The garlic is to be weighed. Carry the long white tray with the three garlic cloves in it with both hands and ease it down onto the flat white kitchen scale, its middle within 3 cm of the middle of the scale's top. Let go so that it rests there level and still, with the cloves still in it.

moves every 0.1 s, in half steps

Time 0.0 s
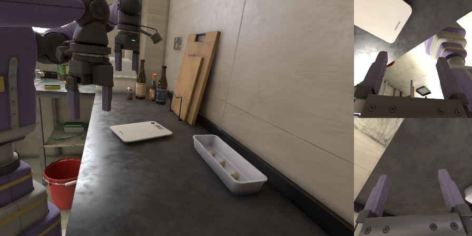C517 R459532349500600500546500589067e414492317 L460516419500600500455500411068e426476463

R496498500500500500462 L496498500500500500462
R502498500504508498500 L508496503492498495500
R512500503510518497500 L528492506483494486500
R526500506520534496500 L551488509470488479500
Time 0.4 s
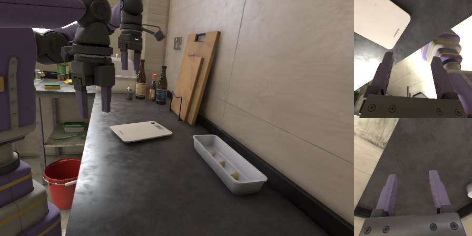C517 R461532349501600504551496586043e414493317 L464515420504600494456496410052e426479465

R539498508529548493500 L571486510458482472500
R550498506535558491500 L585488510455480468500
R554498507539566489500 L594490506454480470500
R554498507541570488500 L595492498458480472500
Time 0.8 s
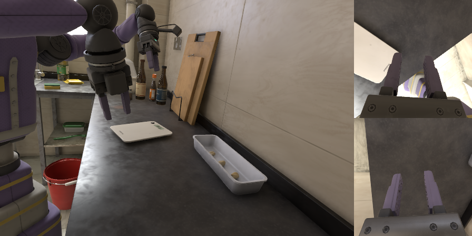C517 R472532351513596526581475553029e415496317 L482513422527589464466474410030e429495469

R554496507541570488500 L591496492464478477500
R552496507541570490500 L585500488472478481500
R552496505541570490500 L582502485479480486500
R550496502541570488500 L576504481485480489500
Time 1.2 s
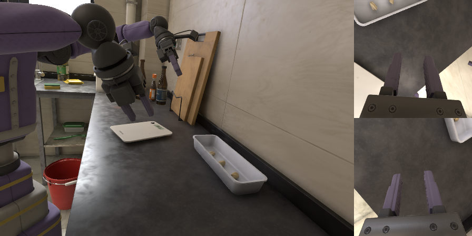C517 R486531353542581541591460488029e414501314 L505513419546574451476457413030e432491467

R548496500541570488500 L572506478491480491500
R546496500541570488500 L566510482496478496500
R544496500541570488500 L560516485500478498500
R542496500541570490500 L553520493506476501500
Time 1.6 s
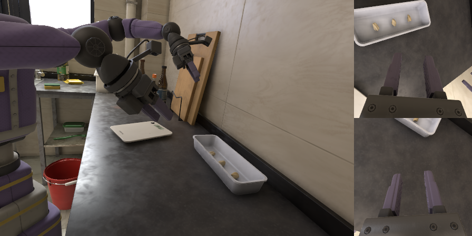C517 R497531353568565534566466433029e413504313 L520517416555572458490456411030e439483457

R540496498541570490500 L546526504512474503500
R539496495541570488500 L539532517518474506500
R534498497541568488500 L532536529521472508500
R530500497539568489500 L522542544525470510500
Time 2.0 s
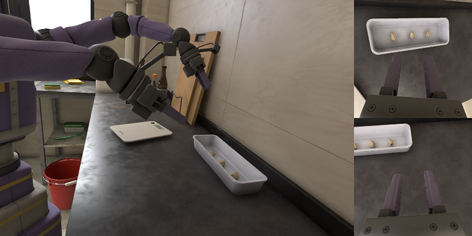C517 R505531352583553515526486404029e416507317 L528523420557579477508466406030e446480446

R529500495539568489500 L513546557527470512500
R520498496533558489500 L505540559525474512500
R512498497523542492500 L498530550521480510500
R504498496514526495500 L493516532514488505500
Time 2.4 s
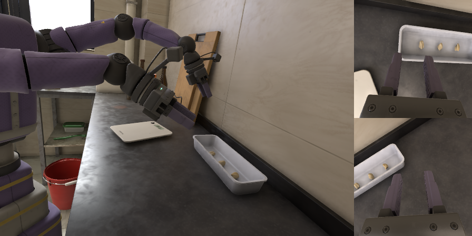C517 R512531351588547489482511402029e420511328 L531533433552586504530486405030e450482440

L493504511506494503500
hold
hold
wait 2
L492498499
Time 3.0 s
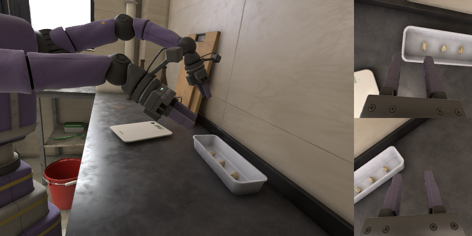C517 R512531351588546488480513403029e420512329 L531533434551586506531488406030e451482439

R492498499 L488498499
R490496499 L488498497
L490496497
hold
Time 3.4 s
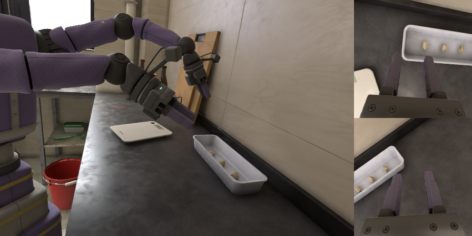C517 R511531351588546488480512403029e420512328 L530533434551586505531488406030e450481440

hold
hold
R494502499 L494502499
R494514499e503520508 L494514499e508526497
R496530498e505542507 L494528499e508544503
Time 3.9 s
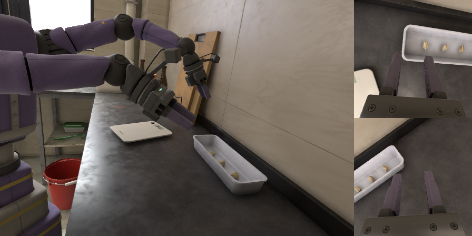C517 R511533351588546488480512403029e420513328 L530534434551586506531488406030e450483440

R496542498e508556505 L494540497e508556505
R496550500500500500500e506560505 L494548497500500500500e510560505
R496550500e506560505 L494550499e510558503
R494546499500500500500e506556505 L494546499e510556503
